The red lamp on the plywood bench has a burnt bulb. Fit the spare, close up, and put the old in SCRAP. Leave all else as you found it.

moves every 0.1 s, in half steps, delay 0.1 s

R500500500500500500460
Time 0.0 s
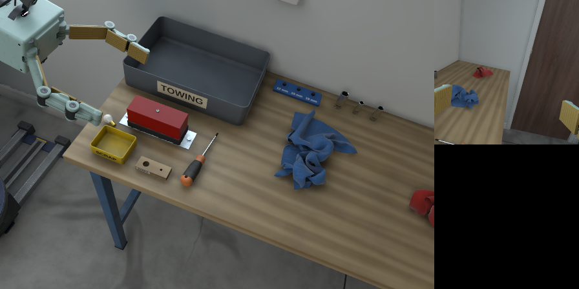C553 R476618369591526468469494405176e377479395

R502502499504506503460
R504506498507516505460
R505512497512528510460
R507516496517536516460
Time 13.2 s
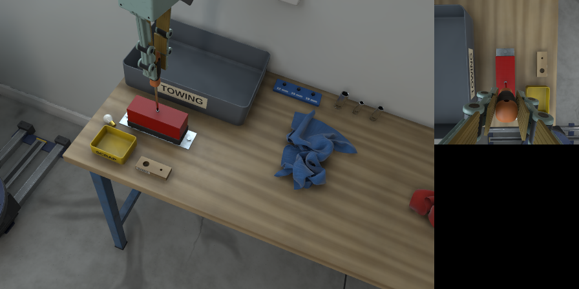C553 R485637407500600500452500412031e387488400

hold
R500502500
R500494500
R500488500500510500500
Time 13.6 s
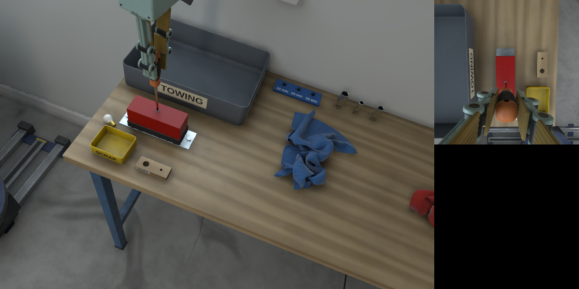C553 R485637407500600500452500412031e387488400

R498490501500540500500
R499496503500568500500
R499500503500580500500
R499498503501582502500
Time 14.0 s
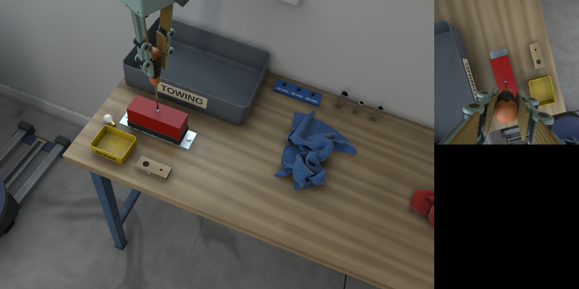C553 R485635408500600500425500433031e386487400

R499500503501582502500
R499500503500582500500
R499500503500582500500
R499498503500582500500
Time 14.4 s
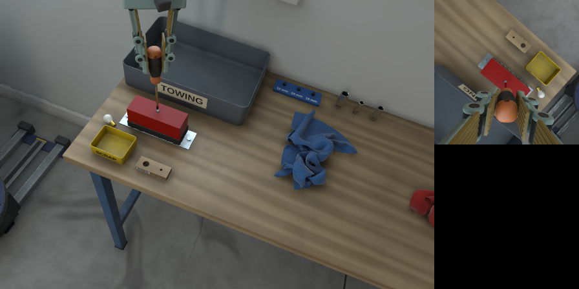C553 R485636408500600500402500480031e386487400

R501500502500580500500
R499500503500582500500
R501500502500582500500
R502500504500582500500
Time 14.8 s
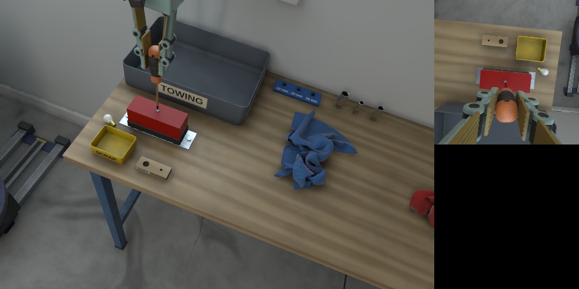C553 R485636409500600500411500546031e386487400

R502500504500582500500
R501500502500582500500
R503498501500582500500
R503500501500582500500
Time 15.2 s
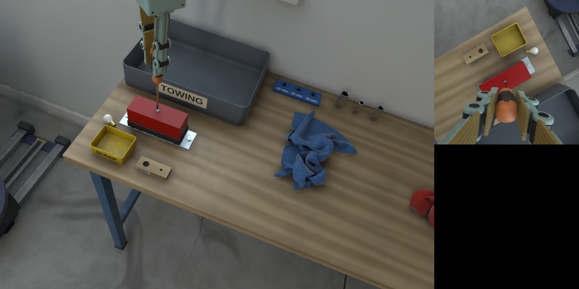C553 R485635409500600500453500588031e386487401

R503500501500582500500
R503500501500582500500
R503498501500582500500
R502500499500582500500
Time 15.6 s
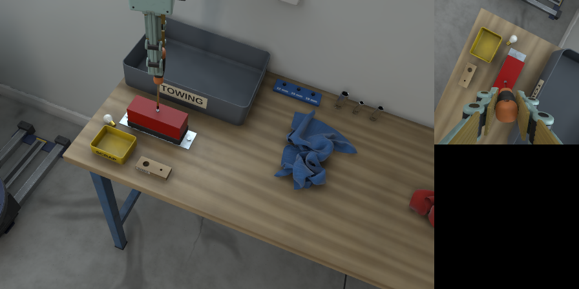C553 R486635409500600500511500599031e387488401

R502500499500582500500
R504500498502584499500
R504500498500586500500
R501498497500586500500
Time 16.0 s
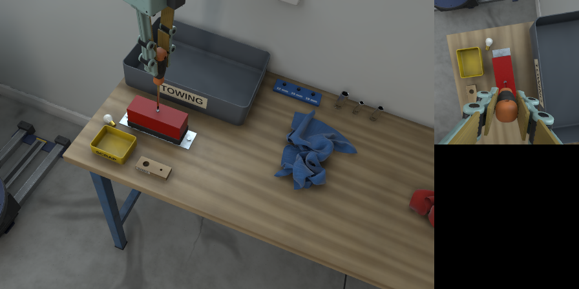C553 R487636409500600500566500575031e387488401

R501500497500584500500
R501498497500584500500
R501500497500586500500
R501500497500586500500
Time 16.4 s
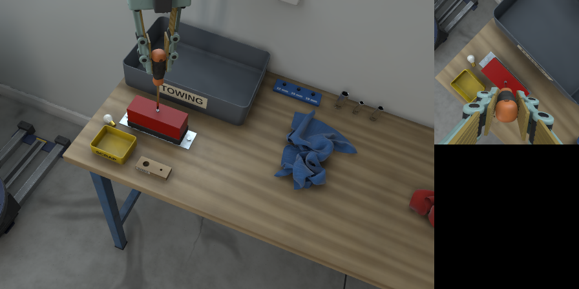C553 R487635408500600500598500522031e387488400

R500500496499584498500
R500498496500584500500
R499502498500570500500
R499512498500538500500
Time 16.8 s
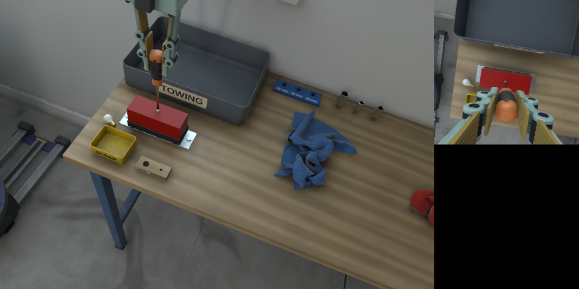C553 R487635408500600500592500461031e387488400

R498516501500494500500
R501508502500452500500
R501504502500424500500
R502504504500414500500
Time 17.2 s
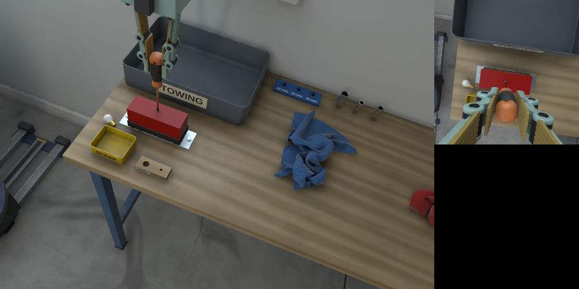C553 R487637408500600500594500466031e388489400

R499504503500414500500
R499504503500414500500
R499504503500412500500
R499504503500412500500
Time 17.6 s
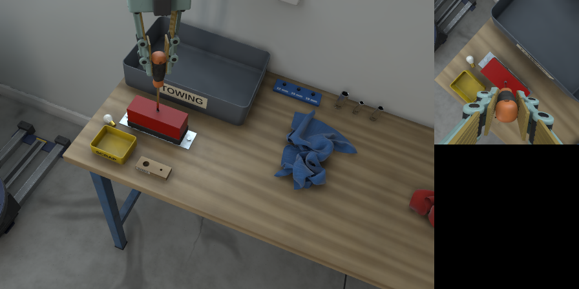C553 R487637408500600500594500534031e388489400

R497504504500412500500
R497504504500412500500
R496504502500412500500
R498504501500414500500
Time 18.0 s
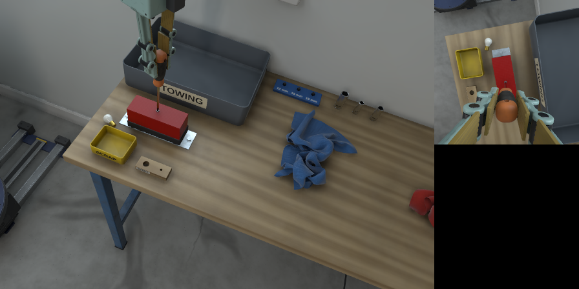C553 R486637409500600500555500583031e388489401

R498504501500416500500
R498504501500416500500
R496504502500416500500
R496504502500416500500
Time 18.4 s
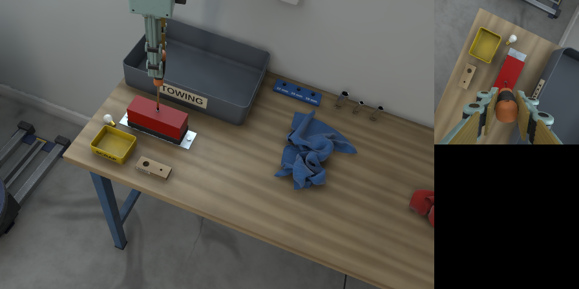C553 R486637409500600500498500600031e387488401

R498504501500416500500
R497504499500416500500
R499504498501416502500
R497504499500416500500
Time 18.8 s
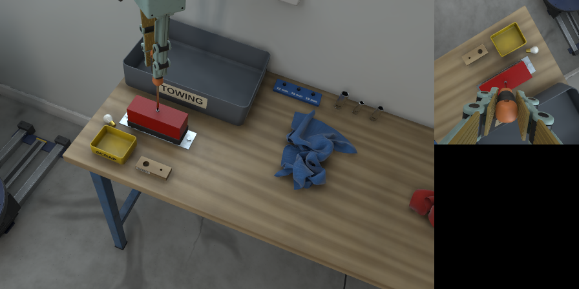C553 R485637409500600500442500581031e387488401

R500504500500416500500
R497504499500416500500
R499504498500416500500
R499504498500416500500
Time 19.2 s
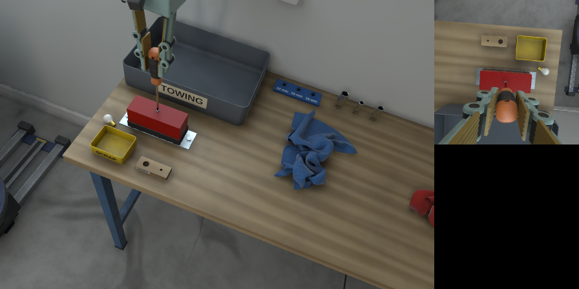C553 R485637408500600500406500534031e386488401

R499504498500416500500
R501504497501416502500
R501504497501416502500
R501504497500416500500
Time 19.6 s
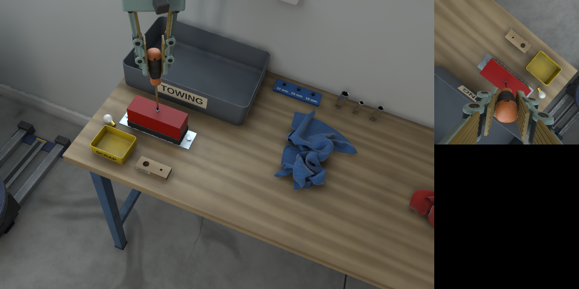C553 R485637408500600500403500474031e386488400

R500504500500416500500
R502504499500416500500
R502504499500416500500
R502504499500438500500
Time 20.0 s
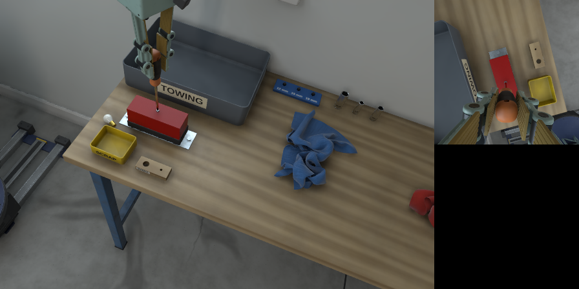C553 R485637407500600500435500424031e387488400

R500504500500470500500
hold
hold
R500496500
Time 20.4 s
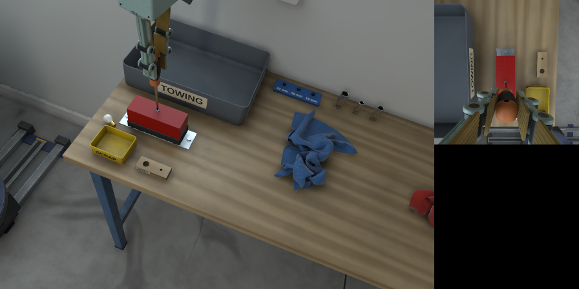C553 R485637407501600500452500412031e387488400

R502488499501506502500
R500488500500534500500
R498494501500564500500
R497500504500580500500
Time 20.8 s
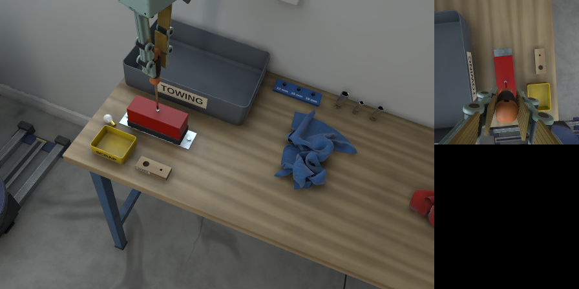C553 R485635407500600500439500421031e386487400

R499500503500582500500
R499500503500582500500
R499500503500580500500
R499498503500582500500
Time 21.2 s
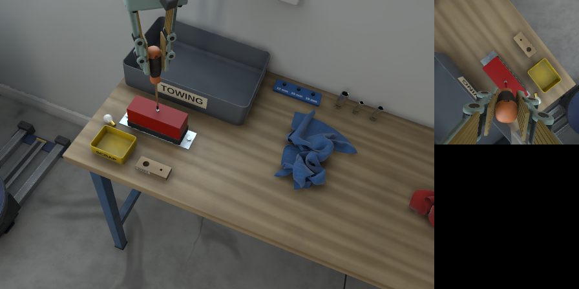C553 R485635408500600500405500470031e386487400

R499498503500582500500
R501500502500582500500
R502500504500582500500
R502500504501582502500
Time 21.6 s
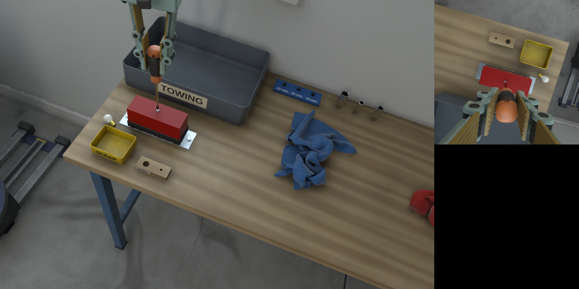C553 R485635408500600500402500522031e386487400

R501500502500582500500
R503500501500582500500
R501498502500582500500
R503500501500582500500
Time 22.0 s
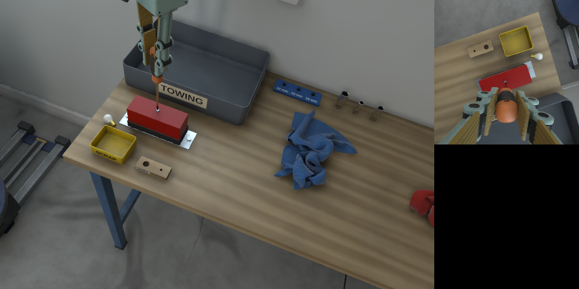C553 R485635409500600500438500578031e386487401

R503500501500582500500
R503500501500582500500
R503500501500582500500
R503500501500582500500
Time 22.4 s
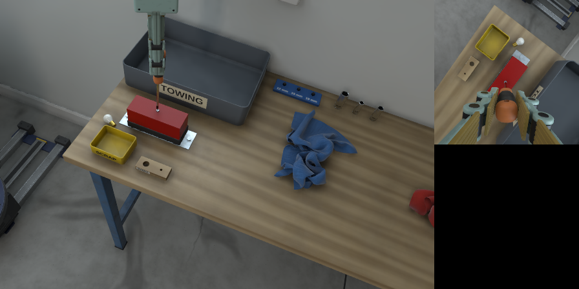C553 R486635409500600500493500600031e387488401

R502500499500582500500
R502498499499582498500
R502498499499582498500
R502498499500584500500
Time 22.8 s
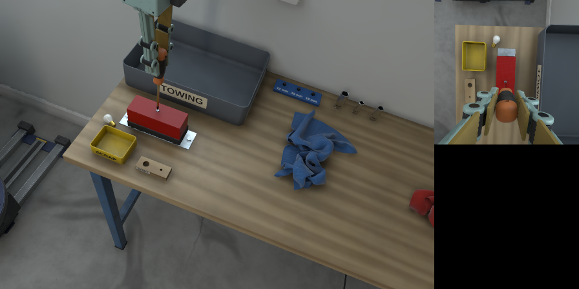C553 R486635409500600500551500586031e387488401

R503500496500586500500
R503500496500586500500
R501500497502584499500
R501500497502584499500
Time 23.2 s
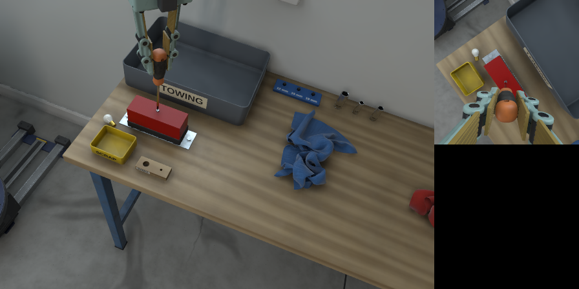C553 R487635408500600500589500546031e387488401

R501500497500586500500
R499500498500586500500
R498500496500586500500
R498500496500574500500
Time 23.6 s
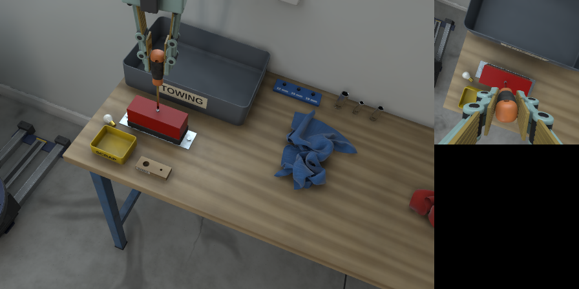C553 R487635408500600500599500486031e387488400

R499508498500542500500
R500514500498504501500
R501512502500460500500
R501504502500430500500
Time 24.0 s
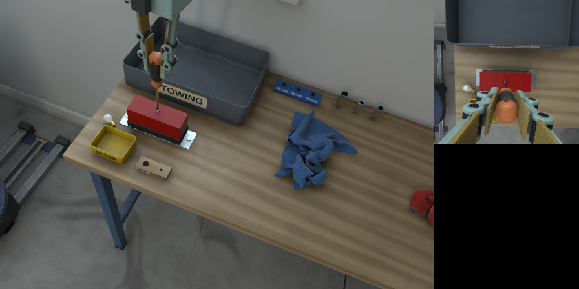C553 R487637408500600500591500458031e388489400

R499504503500416500500
R500504504500414500500
R500504504500412500500
R499504503500412500500
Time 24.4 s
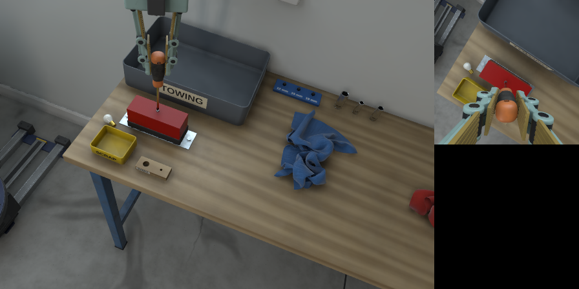C553 R487637408500600500599500516031e388489400

R499504503502412499500
R499504503502412499500
R499504503500414500500
R497504504500414500500
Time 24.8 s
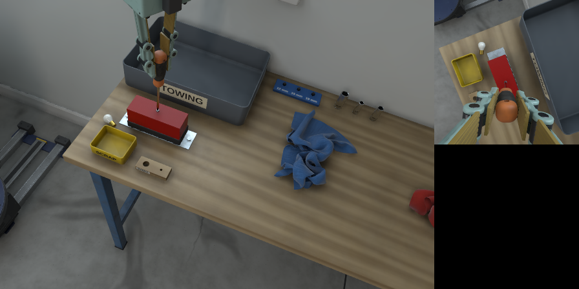C553 R487637409500600500570500572031e388489400

R497504504500414500500
R496504502502414499500
R498504501500416500500
R498504501500416500500
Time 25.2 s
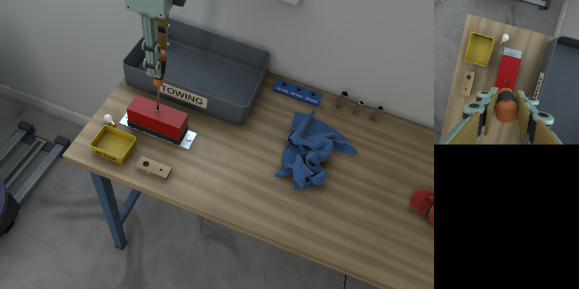C553 R486637409500600500516500599031e387488401

R498504501500416500500
R498504501500416500500
R497504499500416500500
R498504501501416502500
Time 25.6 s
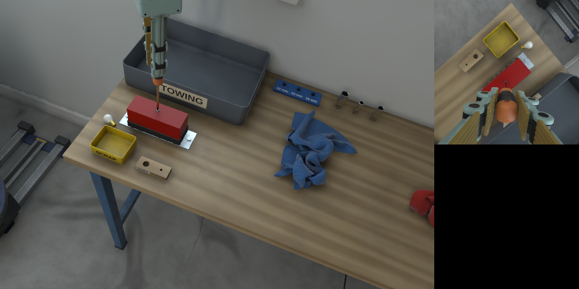C553 R485637409501600500458500591031e387488401

R499504498501416502500
R497504499500416500500
R497504499500416500500
R499504498500416500500
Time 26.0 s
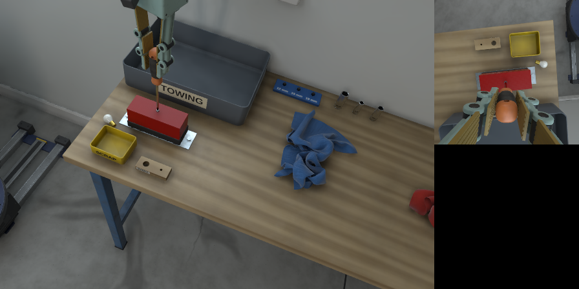C553 R485637408501600500413501550031e386488400

R499504498501416502500
R499504498500416500500
R500504500498416501500
R502504499498416501500
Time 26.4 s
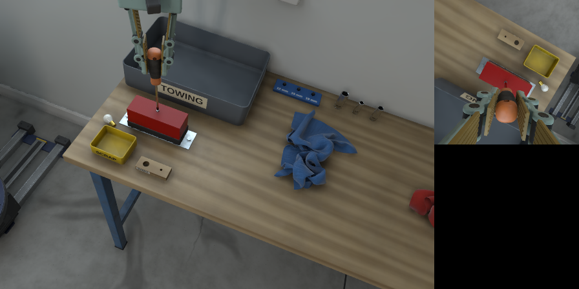C553 R485637408501600500400501492031e386487400

R501504497501416502500
R500504496500416500500
R501504497500416500500
R502504499498418501500
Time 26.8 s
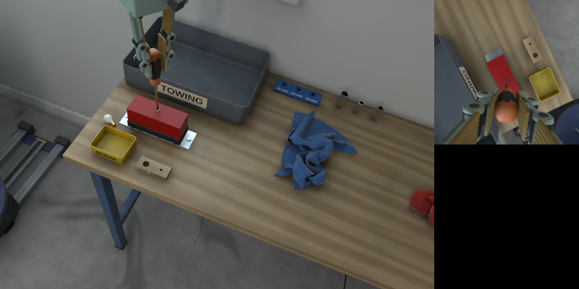C553 R485637408501600500423501436031e386488400

R502504499498432501500
R500504500500464500500
R500504500500488500500
hold
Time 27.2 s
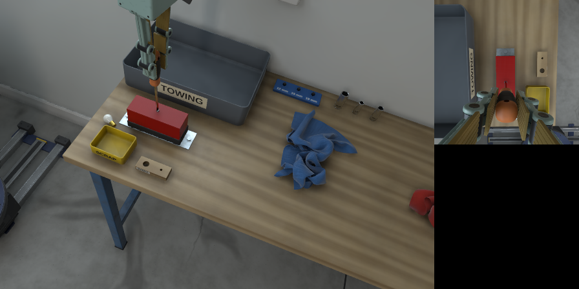C553 R485637407500600500452500412031e387488400

hold
R500496500
R500488500500506500500
R500488500500534500500
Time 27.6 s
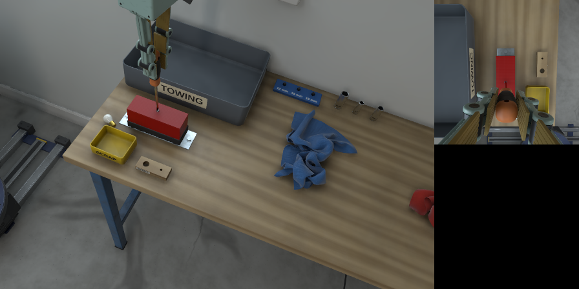C553 R485636407500600500452500412031e386488400

R498494501500564500500
R499500503500578500500
R499500503500582500500
R499498503500582500500
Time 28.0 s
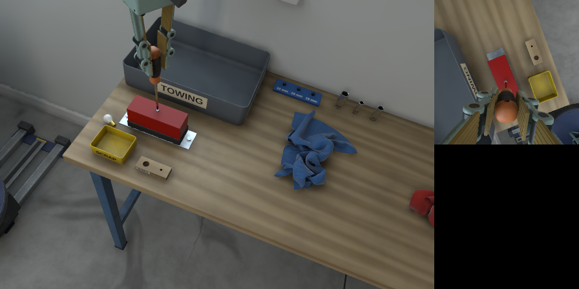C553 R485635408500600500418500442031e386487400

R499500503500582500500
R499500503500582500500
R499500503500582500500
R501500502501582502500
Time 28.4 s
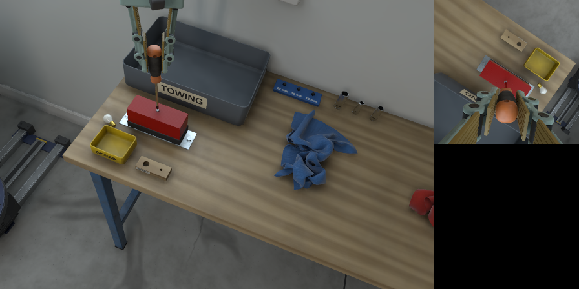C553 R485635408500600500400500499031e386487400

R502498504500582500500
R502500504500580500500
R501500502500582500500
R503500501500582500500
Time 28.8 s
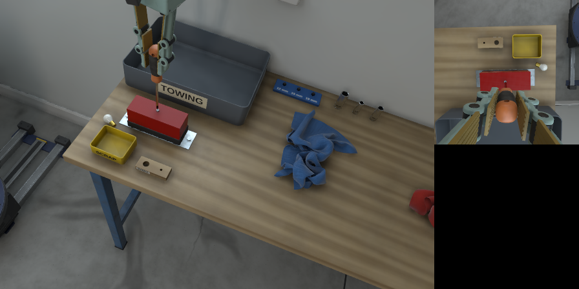C553 R485635409500600500417500556031e386487401

R503500501500582500500
R501500502500582500500
R503500501500582500500
R503500501500582500500
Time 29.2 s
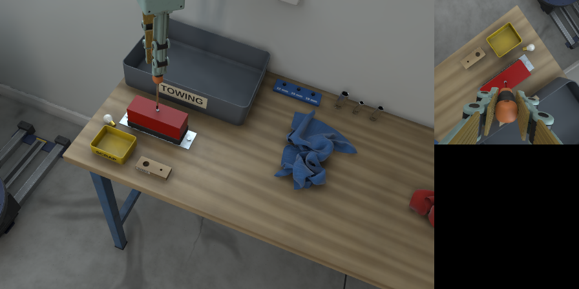C553 R486635409500600500457500590031e386488401

R503498501500582500500
R502498499500582500500
R502500499499582498500
R504500498500582500500
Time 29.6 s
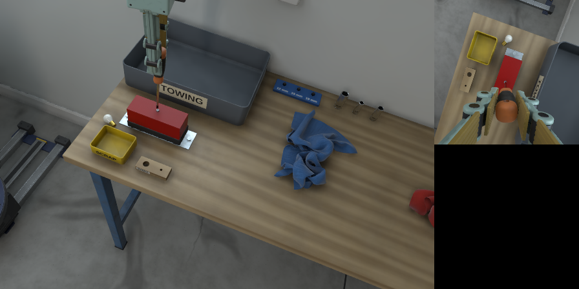C553 R486635409500600500516500599031e387488401

R502500499500584500500
R504500498500584500500
R501500497499584498500
R501498497499586498500
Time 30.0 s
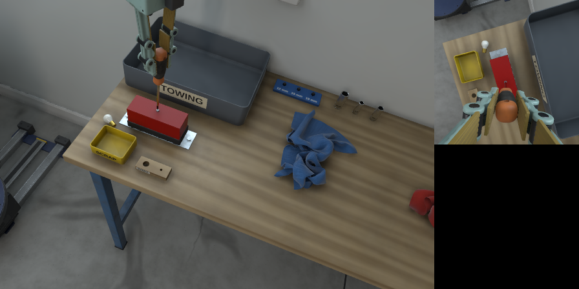C553 R487635409500600500575500566031e387488401

R501498497502586499500
R501500497500586500500
R500500496500584500500
R499500498500586500500
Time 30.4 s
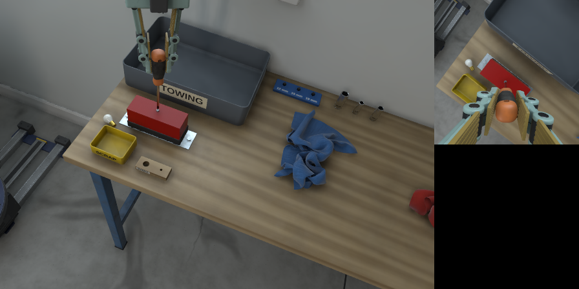C553 R487635408500600500600500509031e387488400

R499498498500586500500
R499502498500576500500
R499510498500544500500
R500514500500504500500
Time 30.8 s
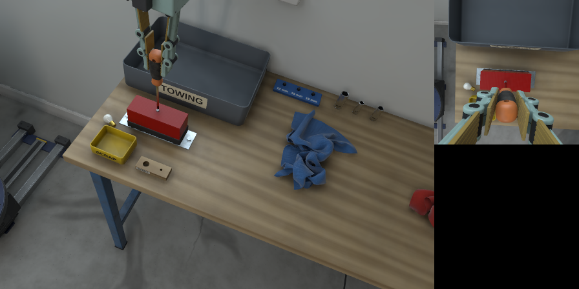C553 R487635408500600500589500454031e387488400

R501510502500460500500
R501504502500428500500
R499504503500414500500
R499504503500412500500
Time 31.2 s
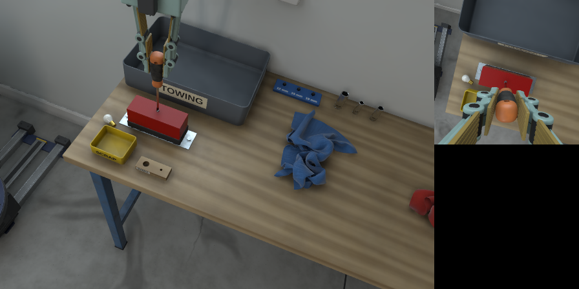C553 R487637408500600500599500486031e388489400

R499504503500414500500
R499504503500412500500
R499504503500412500500
R499504503500412500500
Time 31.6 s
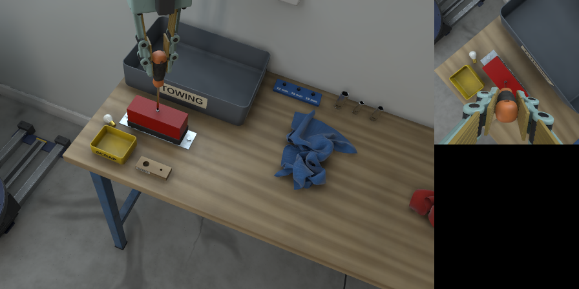C553 R487637408500600500589500546031e388489400

R499504503500412500500
R499504503500414500500
R496504502500414500500
R496504502500416500500
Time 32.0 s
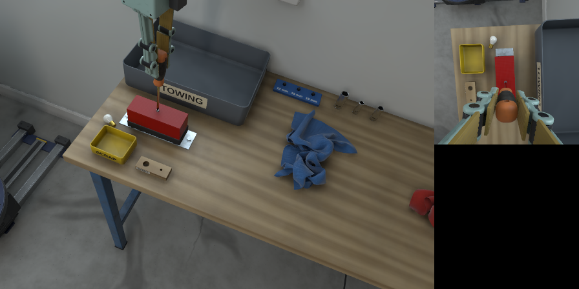C553 R487637409500600500551500586031e388489401

R498504501500416500500
R498504501500416500500
R498504501500416500500
R498504501500416500500
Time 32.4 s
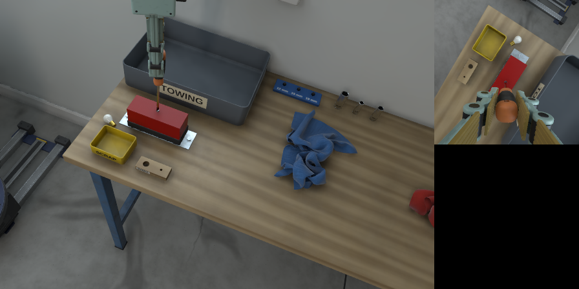C553 R486637409500600500486500599031e387488401

R498504501500416500500
R497504499500416500500
R497504499500416500500
R497504499500416500500
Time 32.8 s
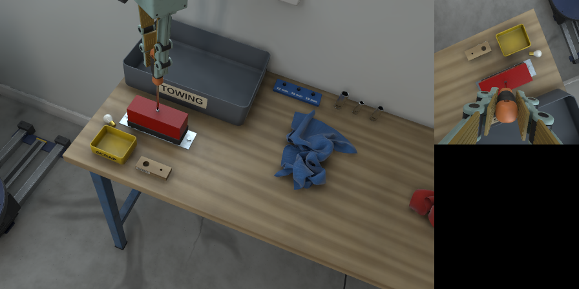C553 R485637409500600500438500578031e387488401

R497504499500416500500
R499504498500416500500
R499504498501416502500
R499504498501416502500
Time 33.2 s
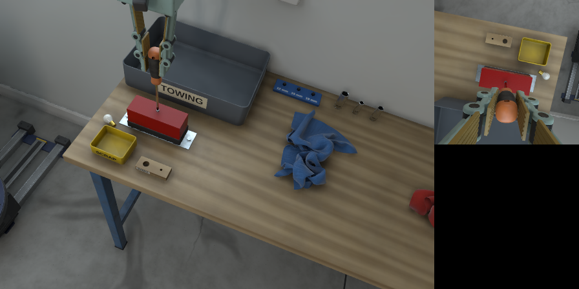C553 R485637408501600500402501522031e386487400

R500504500500416500500
R499504498500416500500
R501504497500416500500
R501504497501416502500
